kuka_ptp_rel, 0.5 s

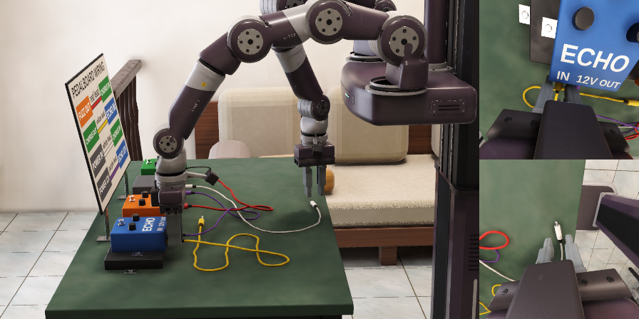R joints -35 51 41 114 -1 -27 114, 218 -76 46, 0 1 -100, -98 -22 0, 24. L joints 5 73 16 57 0 34 -4, 547 233 50, -1 0 -100, 0 -100 0, 24. Torso joints 847. Base. Camera 353 1849 703, 3 -96 -28, -100 -2 -3

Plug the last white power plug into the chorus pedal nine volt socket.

R: PTP_REL {A1 0.25, A2 5.74, A3 0.69, A4 -5.50, A5 0.02, A6 -0.91, A7 -0.28}
L: PTP_REL {A1 -0.08, A2 -11.75, A3 1.88, A4 8.77, A5 -0.28, A6 0.97, A7 0.29}
